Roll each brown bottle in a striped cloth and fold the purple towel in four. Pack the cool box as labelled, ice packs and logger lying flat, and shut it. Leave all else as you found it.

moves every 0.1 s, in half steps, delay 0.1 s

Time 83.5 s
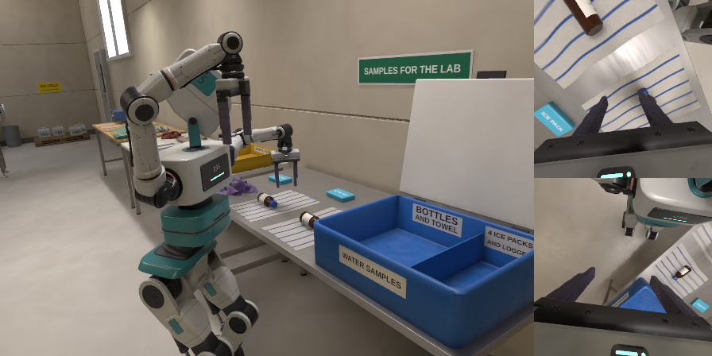C517 R475555533500600500537500593128e416524511 L514644688499600509400500490072e462591730

B480500500
B494500503
B501500510
B502500520
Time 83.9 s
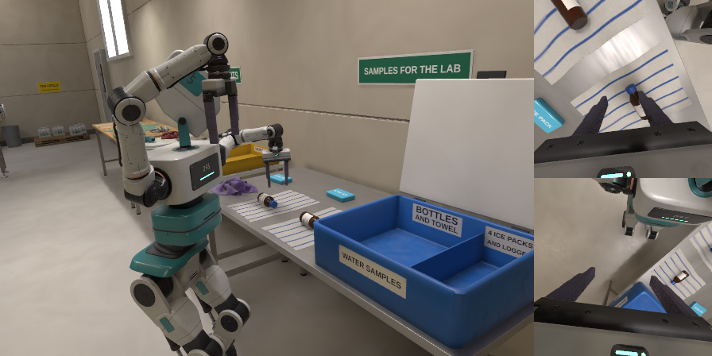C517 R469555536500600500536500593128e406524514 L506644691499600509401500489072e451591734

L497500503 B501500531
B500500541
R501500503 B500500549
B500500557
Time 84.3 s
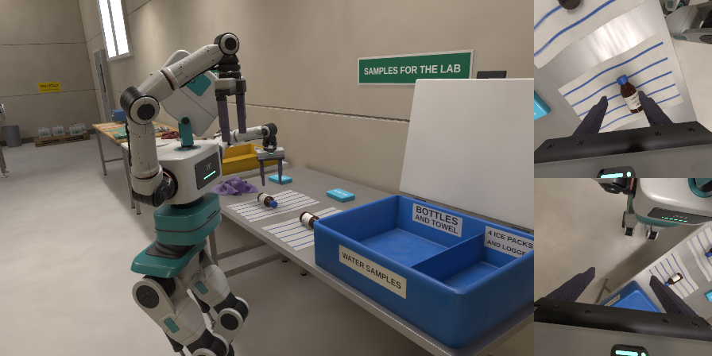C517 R476555543500600500526500597128e415524514 L497644701498600509402500479072e440591737

B500500564
L499500502 B500500569
B500500573
B500500577
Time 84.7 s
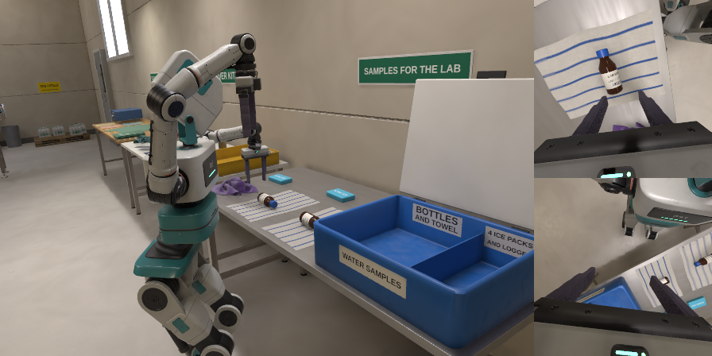C517 R487555558500600500507500600128e432524518 L476644717497600508408500460072e415591741

B500500579
B500500579
B500500578
R500500500 B500500576
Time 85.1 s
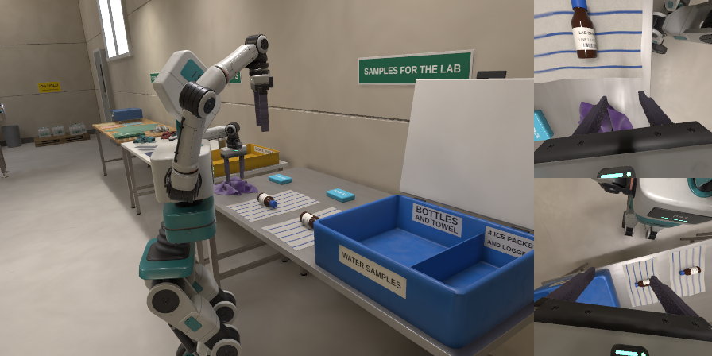C517 R496555579500600500482500598128e452524526 L447644731495600507420500439072e382591739

B500500573
B500500568
B500500561
B500500554
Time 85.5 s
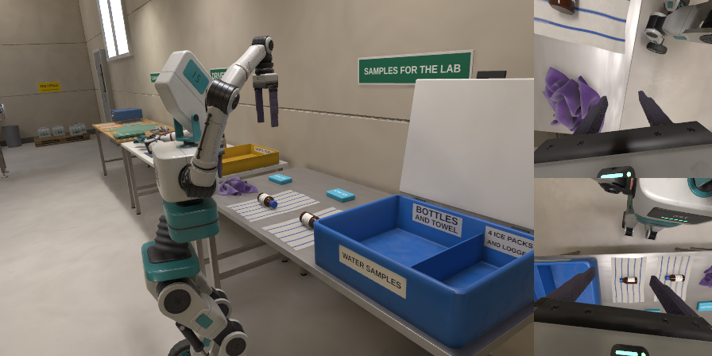C517 R500555599500600500462500592128e469524538 L419644736494600506435500424072e353591730

B500500546
B500500537
L502500499 B500500528
R501500497 B500500518
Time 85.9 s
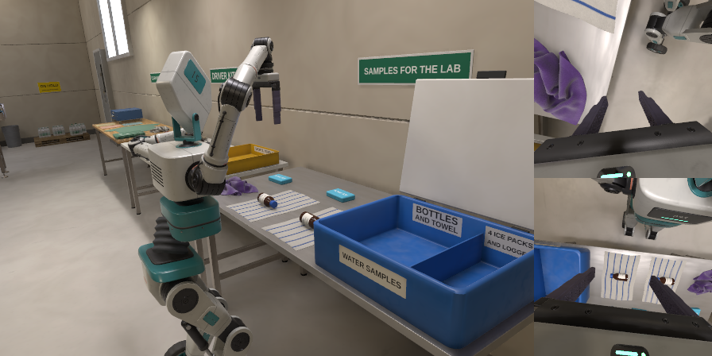C517 R500555611500600500450500586128e478524548 L402644737493600505446500416072e335591721

L502500499
L502500499
hold
hold
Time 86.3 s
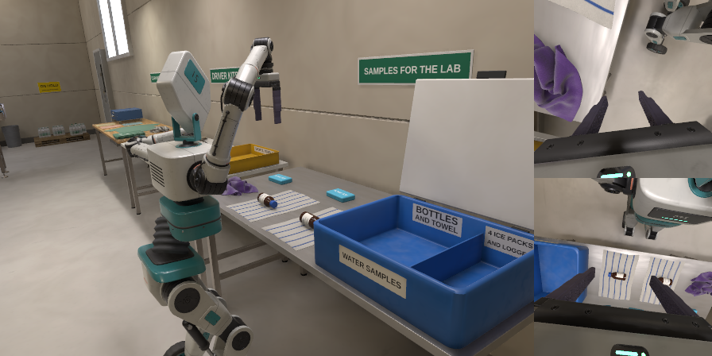C517 R500555613500600500448500585128e480524550 L400644737493600505448500415072e332591719

hold
E493501
E471504
E439509
E409513
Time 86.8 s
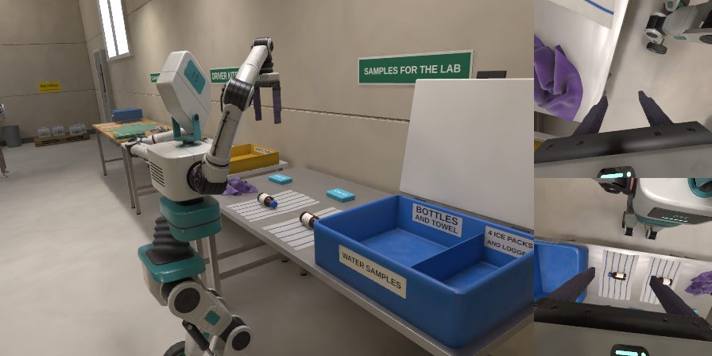C517 R500555613500600500448500585128e480524550 L400644737493600505448500415072e332591719

E393515
E397515
E420511
hold
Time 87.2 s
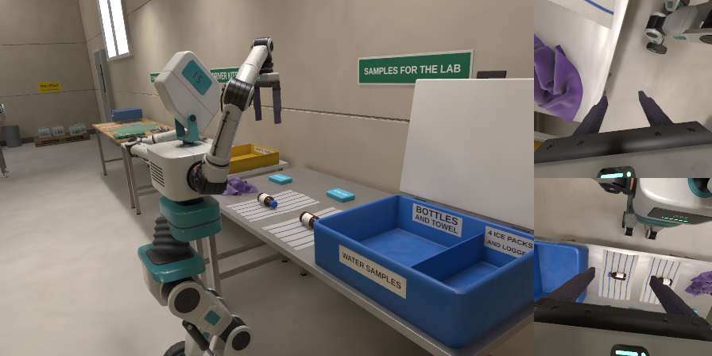C517 R500555613500600500448500585128e480524550 L400644737493600505448500415072e332591719

hold
hold
hold
hold
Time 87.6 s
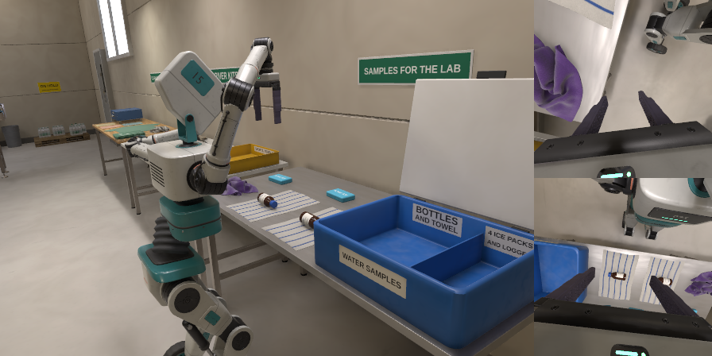C517 R500555613500600500448500585128e480524550 L400644737493600505448500415072e332591719

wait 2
R499518506500508500460e509504496 L508502498500502500492
R497538517500516500460e522510495 L518504494498504499500
R496558526500526500460e535518496 L530508490498508499500
R494572532500532500460e542522500 L536510487499510497500
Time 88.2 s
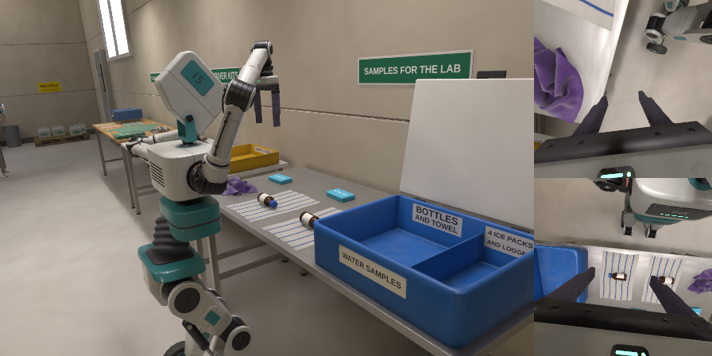C517 R500559614500600500453500588125e482525549 L401644736493600504447500415072e334591720

R492578535500534500460e533518504 L539510487499510497492
R492580535502536501460e531516507 L541510488499510497500
R492580535502536501460e523512512 L541510488498510499492
R494580536502536501462e523514516 L541508488498512499500
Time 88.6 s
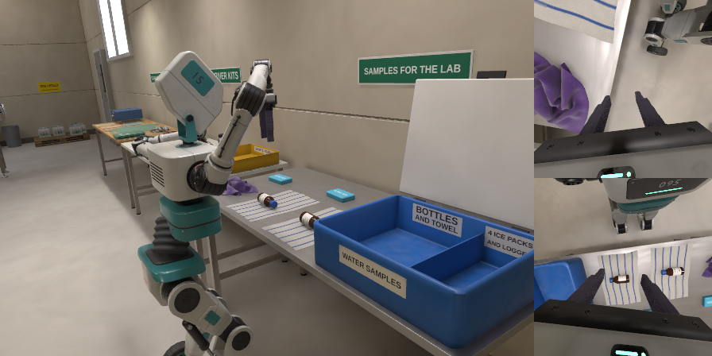C517 R498576622500600500477500597074e490529550 L410646733495600504440500420057e339592725

R492580535500536500500e524514522 L538508488498512496492
R492578535500536500500 L538510488498510496500
R492578535500536500500e518510528 L539510487499510497495
R494580536502534501500e523516531 L539510487498510499500
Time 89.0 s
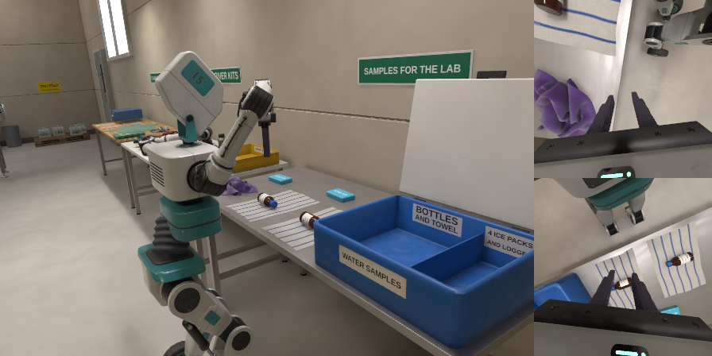C517 R497594630500600499504501600036e494531555 L418648730497600503434500425041e346593730

R494580536502534501500e517512534 L541510488498510499500
R493580534501536498500 L541510488498510496500
R491580534501536498500 L539510487498510496500
R492578535502536501500 L539510487498512499500
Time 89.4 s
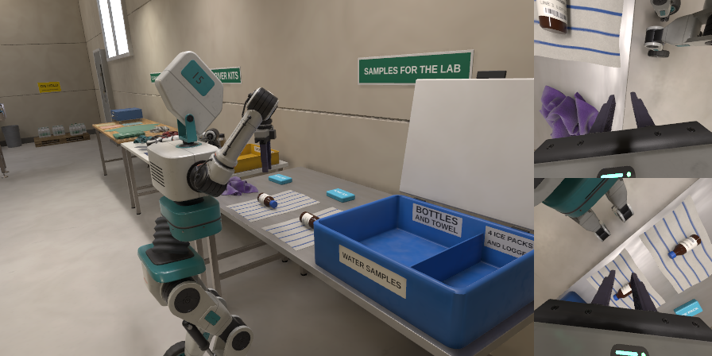C517 R495611637500600499531501595036e497534563 L427651728498600502428500430036e355594734

R491578537502534501500e498506553 L538510488498510499500
R488578538500532500500e493506557 L536512487499510497500
R481576538501530498500e492510561 L532516487499510497500
R478576538503528499500e491512563 L530518486498508499500
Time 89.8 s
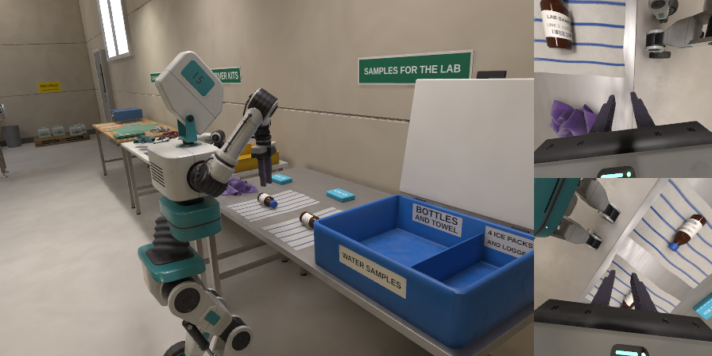C517 R493629645500600499554501584036e497535576 L435653725499600501423500436036e363596737

R476576539502526501500e488516565 L528522485498508499500
R473574540502524501500 L524528484498508499500
R470572540501522498500 L519532484498506499500
R467572541501520498500 L517532484501506498500
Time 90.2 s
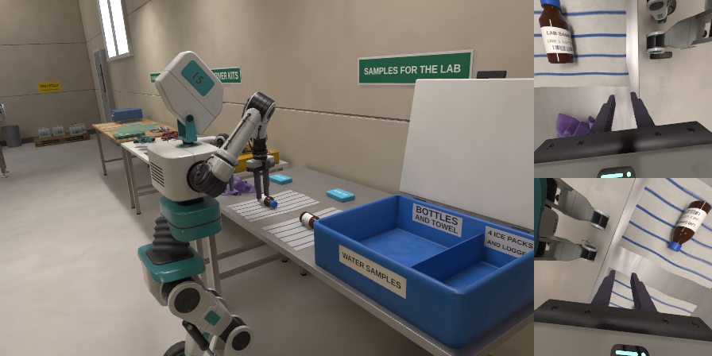C517 R488646654500600499570501571036e495539590 L441658721500600500419499442036e369598739

R466574540502520501500e488538565 L517532484501506498500
R468570539502520501500e505552557 L515532483500506500500
R474558534501518498500e513552543 L513528487500504500500
R480544525501514498500e509544531 L511522490500504500500
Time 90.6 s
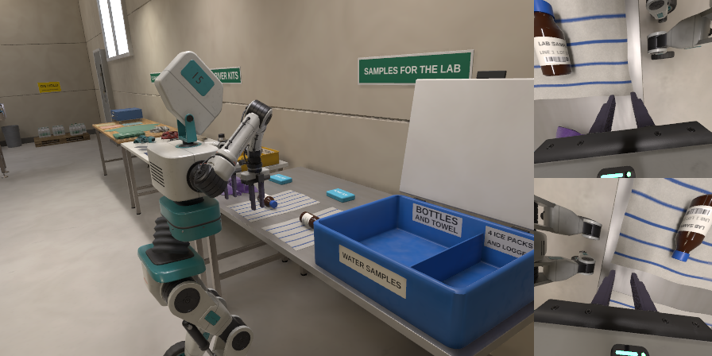C517 R481662663500600499581501559036e493548605 L445665718500600500416500445036e373600740

R485528517502508501500e506528518 L506514494
R492514509502504501500e507518507 L502506497
R498506503 L501502498
hold
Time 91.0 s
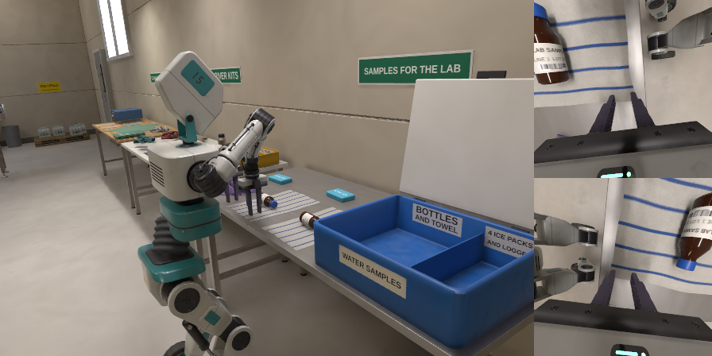C517 R477669667500600500585500553036e494555610 L447669716500600500415500447036e375602740

hold
hold
R500504500 L500504500
R500508500e509512501 L500508500
R500514500e513518501 L500514500
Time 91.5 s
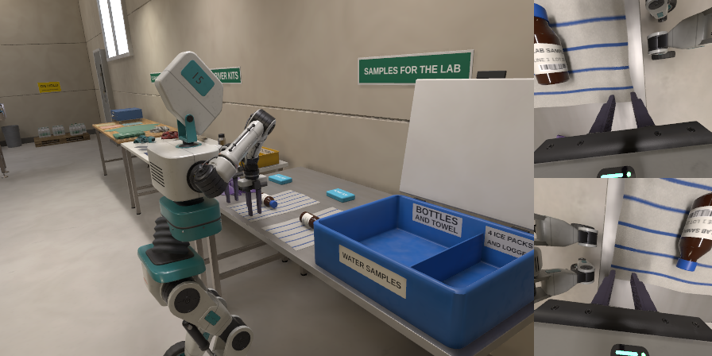C517 R477669667500600500585500553036e495556610 L447669716500600500415500447036e376602740

R500518500e516520501 L500518500
R500518500e512520503 L500520500
R500518500e510518504 L500518500
R500514500e511516502 L500516500
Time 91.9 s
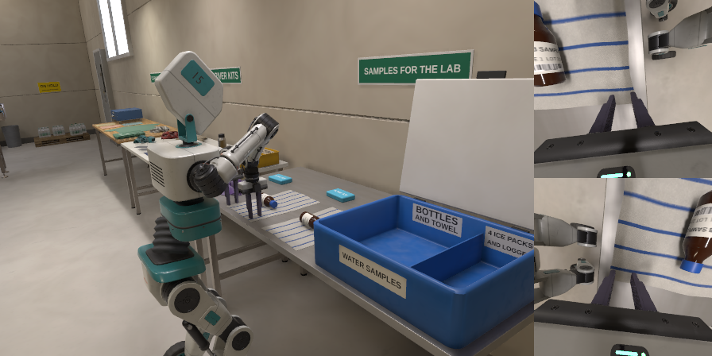C517 R477673667500600500585500553036e498560611 L447673716500600500415500447036e376603740

R500512500e509514501 L500512500
Re504510500 L500508500
R500506500
L500506500
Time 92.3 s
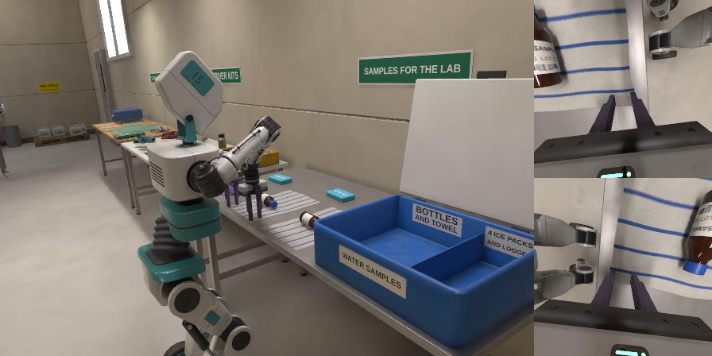C517 R477675667500600500585500553036e499563611 L447675716500600500415500447036e376604740

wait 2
R500504500500500500497 L500504500498500499497
hold
R502502501 L502504501
R503502502500500500497
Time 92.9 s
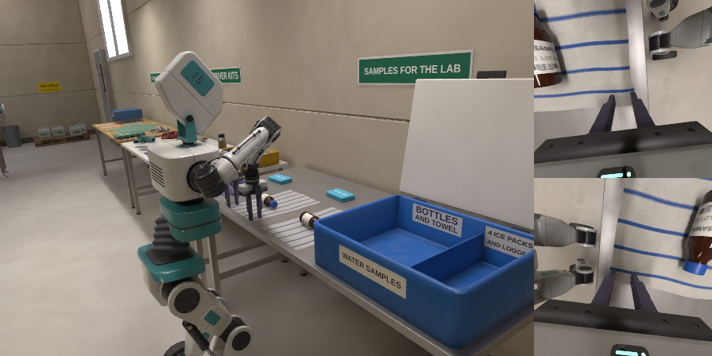C517 R477675667500600500585500553034e499563611 L447675716500600500415500447036e375604740

R503504502 L503504502500500500497
R505502503500500500497 L507504504
R508502503 L507504504500500500497
R508504503500500500497 L507504504
